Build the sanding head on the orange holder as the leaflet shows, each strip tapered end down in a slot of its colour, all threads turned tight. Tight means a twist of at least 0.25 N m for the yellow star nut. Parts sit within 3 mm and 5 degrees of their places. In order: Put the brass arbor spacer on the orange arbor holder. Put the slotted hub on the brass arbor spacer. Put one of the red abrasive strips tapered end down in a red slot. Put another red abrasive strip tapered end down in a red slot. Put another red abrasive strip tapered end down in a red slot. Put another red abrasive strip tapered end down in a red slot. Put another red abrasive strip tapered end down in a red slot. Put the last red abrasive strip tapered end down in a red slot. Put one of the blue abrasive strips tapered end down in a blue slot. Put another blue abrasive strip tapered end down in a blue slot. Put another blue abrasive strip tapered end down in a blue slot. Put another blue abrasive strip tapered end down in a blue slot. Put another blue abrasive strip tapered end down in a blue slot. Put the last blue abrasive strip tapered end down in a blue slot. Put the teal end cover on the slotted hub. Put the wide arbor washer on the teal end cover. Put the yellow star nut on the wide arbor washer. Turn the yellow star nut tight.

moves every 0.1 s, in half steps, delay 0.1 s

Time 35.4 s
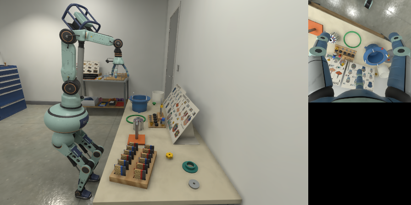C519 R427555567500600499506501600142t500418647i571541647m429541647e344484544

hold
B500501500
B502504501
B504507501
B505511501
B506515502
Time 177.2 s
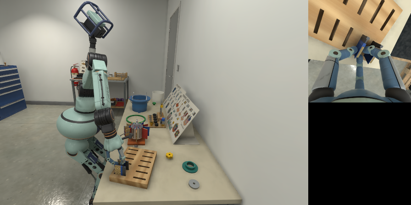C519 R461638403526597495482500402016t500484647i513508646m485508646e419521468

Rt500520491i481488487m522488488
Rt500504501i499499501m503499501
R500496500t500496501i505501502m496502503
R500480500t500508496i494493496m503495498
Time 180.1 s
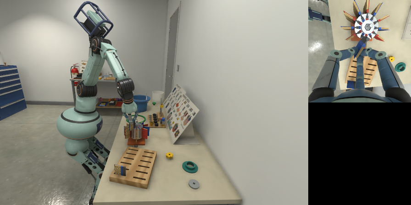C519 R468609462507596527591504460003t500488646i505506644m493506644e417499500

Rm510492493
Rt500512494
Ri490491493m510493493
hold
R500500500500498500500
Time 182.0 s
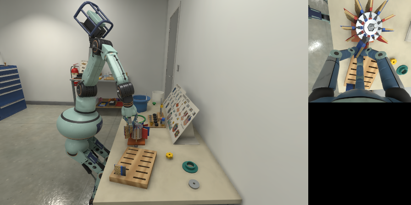C519 R468617463507596528592505462003t500488646i505506644m493506644e420502497

R502548499
R500542500t500508496i492493494m507495495
R499532498t500503499i497498499m502498499
R500522500t500499500i501501500m499501500
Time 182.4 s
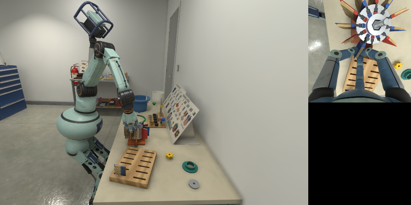C519 R468626463506596527592505462003t500488646i505506644m493506644e423505494

R500512500t500497500i503502500m497502500
Rt500496500i504502500
hold
Ri504501501
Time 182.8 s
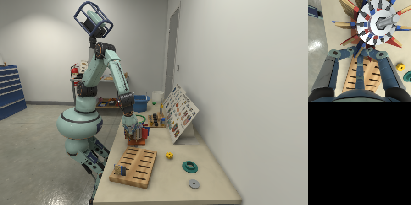C519 R468629463506596527592505462009t500484646i507507644m490507644e424506493

R500496500i505501502m497501502
R500482500t500499500i506501502m496501502
R500464500t500495500i509503502m491504502
R499456496500502500500
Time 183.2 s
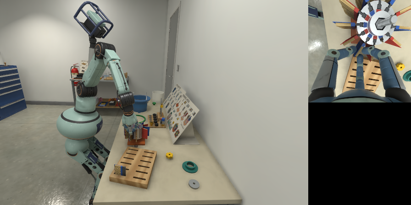C519 R468627463506596527592505462015t500482647i512509646m488508645e424506494

R498458491500504500500t500496500
R497476476498512501500t500498500i503501500
R496492459497524503500
R492508433495538504500
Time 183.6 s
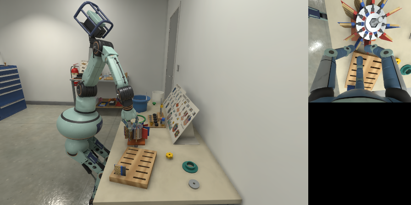C519 R467619460507596526590505457029t500478647i519511647m481512646e420502495

R489516411493550504500
R486520396493560504500
R485522386491566502500
R484524381493570501500
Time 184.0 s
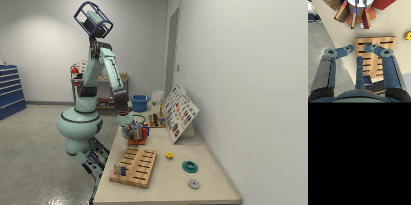C519 R465622442512598518569505428030t500477647i520511647m481512646e420506487

R484524381493570498500
R482524380496570495500
R483524384496566493500
R487522397496560493500
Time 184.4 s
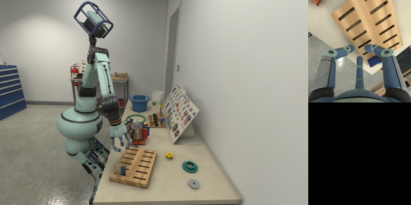C519 R462627415519598506523502403030t500477647i520511647m481512646e419514475

R490518416496550493500
R494512439498536494500
R494508460499522496500
R497504481497512497500
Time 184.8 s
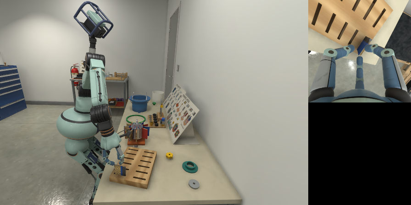C519 R460631396525597497486500401030t500477647i520511647m481512646e417522465

R500502494499504498500
hold
hold
R500512500
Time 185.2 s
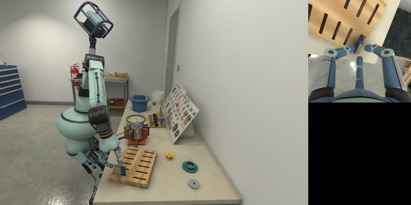C519 R459632393526597495481500402030t500477647i520511647m481512646e417523464

R500524500t500506500i495497500m504497500
R500528500500498500500i496498500m503498500
R500524500t500508497i490494496m509494496
R500514500t500504500i496498500m503498500
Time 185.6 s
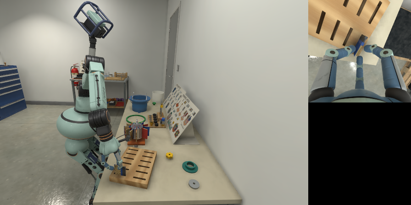C519 R459636393526597495481500402023t500481647i517510647m483510646e417525463

Rt500504501i496498501m503498501
R501500502
Rt500504500i497498500m503499501
R500500500t500504498i496497498m504498498
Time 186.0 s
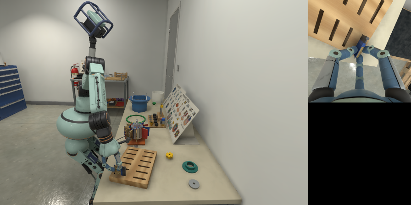C519 R459638393526597495481500402014t500486647i512507647m486508647e418526462

Rt500513493i484490490m515491491
R500498500t500518489i478487484m521487485
R500480500t500515491i483489488m515490490
R502460506498494501500t500514492i490490492m509491493
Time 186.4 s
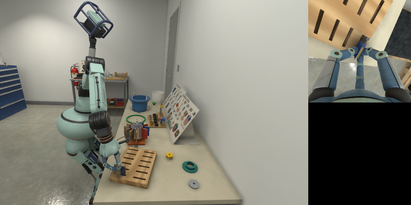C519 R459637393526597495481500402004t500488646i506506644m493506644e418526463

R509442529495474507500t500513493i491490493m508491494
R522432555492450512500
R533436583493424517500i492489493m507491494
R539446602494402521500
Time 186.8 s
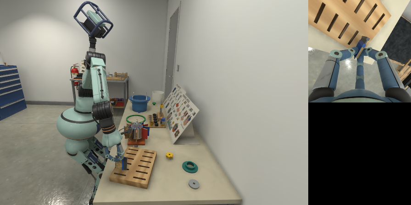C519 R462626399522597497501496400003t500488646i506506644m493506644e418518469

R543452606496396520500i493489494m506490495
R542452609502396517500
R544452611505394514500
R544454611509392513500i494489494m505491495
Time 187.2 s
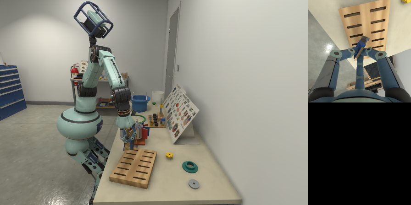C519 R470614423508600505570498429003t500488646i506505644m493505644e422510483

R542456609515394511500
R543458606518396508500i495489495m504491496
R540464603521400506500
R535472592521412503500
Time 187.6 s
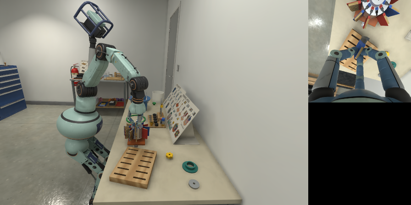C519 R479604447492599513600508502004t500488646i506505644m493505644e426507494

R529484573520430501500
R521500551514452501500i496489495m503491496
R514522531510472499500
R506536513506488500500i497489496m502491497
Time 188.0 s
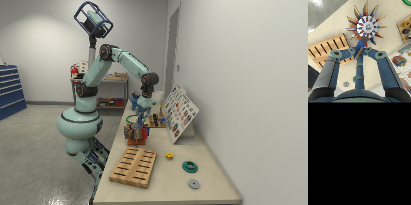C519 R485601464481596519583506556004t500488646i506505644m493505644e431509499

R502538506503496500500
R501532502i498489496m501491497
R500518500t500514493
hold
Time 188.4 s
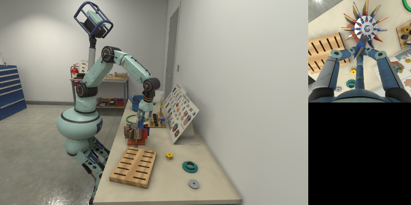C519 R486608465480596520581505558004t500487646i506505645m493505644e433511498

hold
R500502497
R502506496502502499500t500514493i498490497m500492498
R502504496
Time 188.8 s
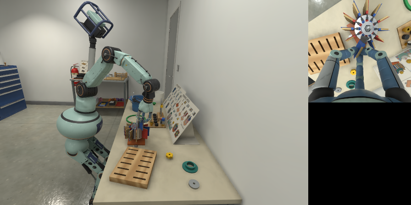C519 R486609465480596520581505558004t500487647i506505645m493505644e434511498

R500500497500502500500i499491497
R500500500t500513493m500493498
hold
Ri500492498m499493499
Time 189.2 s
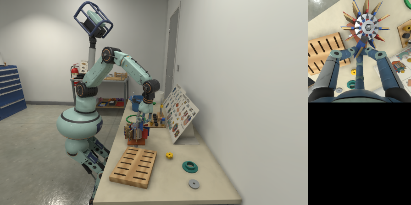C519 R486610464481596521582504557004t500487647i506505645m492505644e434512497

hold
hold
R500504500m500493498
R500510500
R500512500
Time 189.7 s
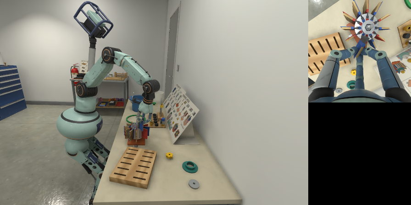C519 R486611464481596521582504557004t500487647i506505645m492505644e434512497

R500510500
hold
R500502500
hold
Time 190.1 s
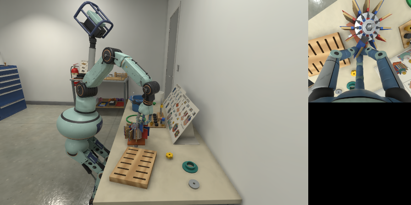C519 R486612464481596521582504557004t500487647i506505645m492505644e434513497

hold
R501514502500498500500
R501532502500494503500
R501544502
R501550502500498500500
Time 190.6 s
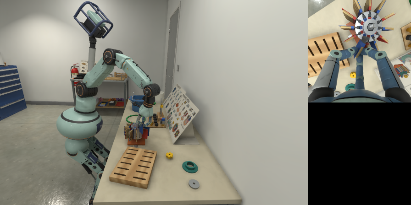C519 R486617465479596520580505559004t500487647i506505645m492505644e436514496

R500548500
R500544500t500510495i499496498m500496499
R500534500t500503499i500498500m500498500
R500524500t500499500i501500500m499500500
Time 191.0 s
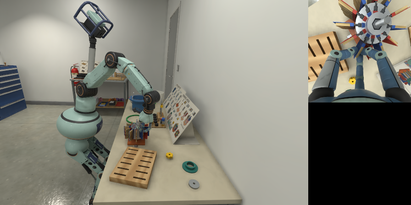C519 R486627465479596521580505559005t500487647i506505645m492505644e439519495

Rt500497500i503501500m497501500
R500502500t500496500i505502500m495502500
R500500500t500497499i504502500m496502500
Rm498501500
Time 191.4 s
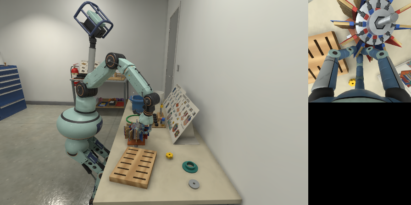C519 R486629465479596520580505559013t500483647i510507645m489507644e440520494

Ri504502501m498501501
Ri504501501m497501501
Ri504501501
Rm497501501
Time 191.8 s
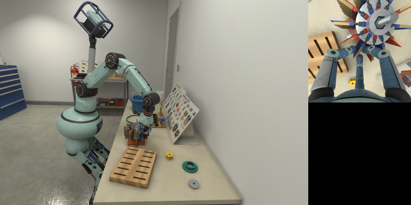C519 R486629465479596520580505559017t500482646i513508646m487508645e440520494

Rm498501501
hold
R500492500
R500474500
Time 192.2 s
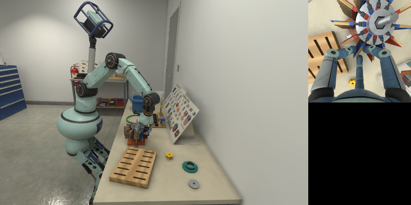C519 R486629465479596520580505559020t500482646i515509646m484509646e440520494

R500454500
R500434500
R498428501
R498444501
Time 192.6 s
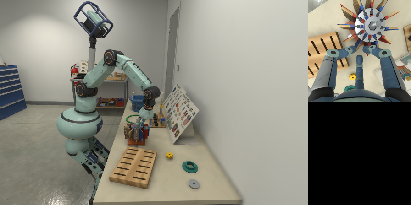C519 R486617465480596520580505559020t500482646i515509646m484509646e437516496

R500464500
hold
hold
R500500500
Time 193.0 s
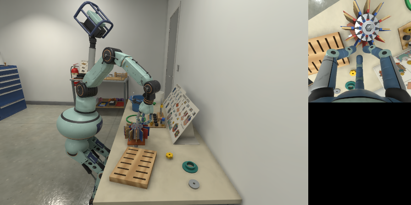C519 R486611465479596520580505559020t500482646i515509646m484509646e435513497

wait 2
B500497500
B501493500
B502489500
B502486500
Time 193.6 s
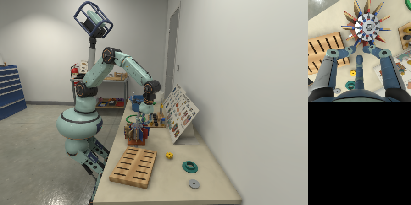C519 R486611464479596520580505559020t500482646i515509646m484509646e435513496

B503483500
B503479500
B504476500
B504473501
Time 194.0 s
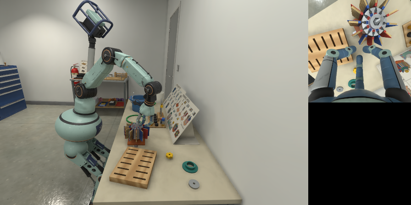C519 R488611456479596520580505559020t500482646i515509646m484509646e436513489

B504470501
B505468500
B505467500
B505465500
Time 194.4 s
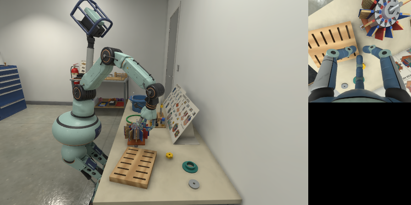C519 R490611444479596520580505560020t500482646i515509646m484509646e439513476

B506463500
B506463500
B506462501
B506462501
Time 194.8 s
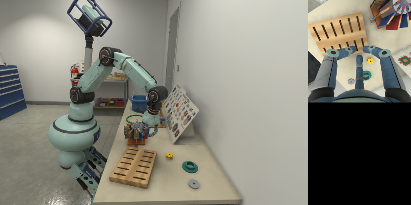C519 R494611428479596520580505560020t500482646i515509646m484509646e443513460

B505463500
B505463500
B506465500
B506466500
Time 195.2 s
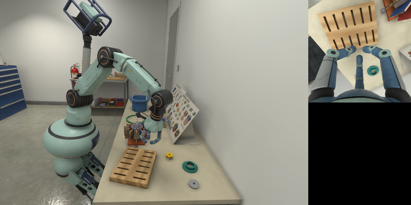C519 R497611411479596520580505560020t500482646i515509646m484509646e446513444

B505468500
B504470501
B504472501
B504474500
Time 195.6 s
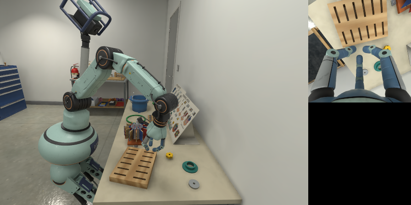C519 R501611396479596520580505560020t500482646i515509646m484509646e450513426

B503478500
B503481500
B502484500
B502488500
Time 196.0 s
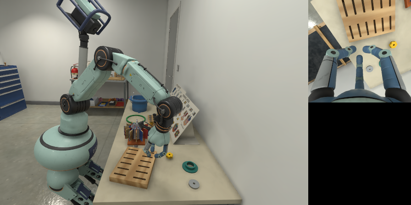C519 R503611386479596520580505560020t500482646i515509646m484509646e452513418

B501492500
B501495500
hold
hold
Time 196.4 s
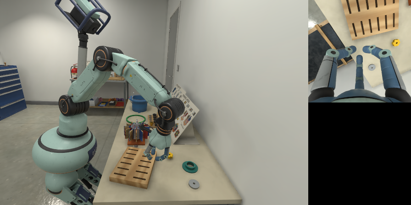C519 R504611383479596520580505560020t500482646i515509646m484509646e452513415

hold
R515504511499500498500t500494500i506503500m495503500
R534512523496500495500t500483500i516509500m485509500
R557528538493502492500t500477500i521512500m479512500
